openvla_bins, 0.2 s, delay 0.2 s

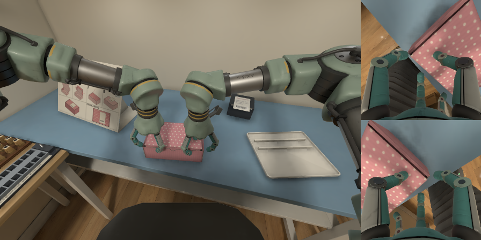R 63 92 537, 7 71 70, 15 69 -71, 62, tips 0 -39 147, 34 19 146, -34 20 147. L -106 82 549, -6 70 71, 31 -66 68, 60, tips 0 38 147, 34 -19 147, -33 -19 146. Base. Head 0 41. Camera 518, 0 -75 -66

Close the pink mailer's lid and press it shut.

128 128 128 122 127 129 109 128 128 128 128 128 128 128 128 128 128 128 128 122 128 128 106 128 128 128 128 128 128 128 128 128 128 128 128 128 128
